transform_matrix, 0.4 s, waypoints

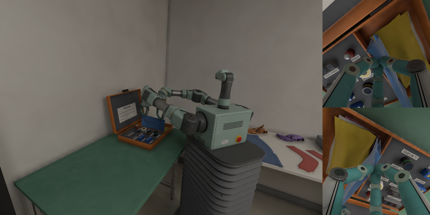R 516 191 159, 5 4 -100, -62 78 0, 0, tips 0 -14 145, 6 0 147, -4 1 147. L 663 296 153, 8 7 -99, 62 -78 0, 2, tips 0 16 144, 4 1 147, -6 1 147. Base. Camera -607 678 622, 88 -38 -28, -39 -92 4
right matrix: -0.782 -0.621 0.053 0.516 -0.619 0.784 0.044 0.191 -0.069 0.002 -0.998 0.159; gripper: 0.000; thumb: 0.000 -0.014 0.145; index: 0.006 0.000 0.147; middle: -0.004 0.001 0.147
left matrix: 0.779 0.622 0.083 0.663 0.618 -0.783 0.065 0.296 0.106 0.001 -0.994 0.153; gripper: 0.002; thumb: 0.000 0.016 0.144; index: 0.004 0.001 0.147; middle: -0.006 0.001 0.147
base: 0.000 0.000 0.000

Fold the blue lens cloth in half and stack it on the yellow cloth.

right matrix: -0.778 -0.626 0.056 0.516 -0.625 0.780 0.039 0.191 -0.068 -0.005 -0.998 0.159; gripper: 0.010; thumb: 0.000 -0.003 0.140; index: -0.015 -0.009 0.132; middle: 0.016 -0.009 0.132
left matrix: 0.774 0.628 0.087 0.664 0.625 -0.779 0.060 0.296 0.105 0.008 -0.994 0.153; gripper: 0.014; thumb: 0.000 0.007 0.139; index: -0.017 0.010 0.131; middle: 0.016 0.010 0.132
